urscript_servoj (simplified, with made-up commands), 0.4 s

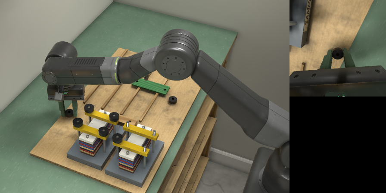R joints -11 64 37 0 79 -105, 770 76 29, 0 0 -100, 90 44 0, 28. Torso joints 412. Base. Camera 153 911 1008, 29 -69 -66, -91 -41 3
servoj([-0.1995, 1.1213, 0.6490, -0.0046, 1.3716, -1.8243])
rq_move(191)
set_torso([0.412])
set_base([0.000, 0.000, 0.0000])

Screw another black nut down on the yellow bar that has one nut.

servoj([-0.2066, 1.0315, 0.5842, -0.0048, 1.5249, -1.8614])
rq_move(216)
set_base([0.000, 0.000, 0.0005])
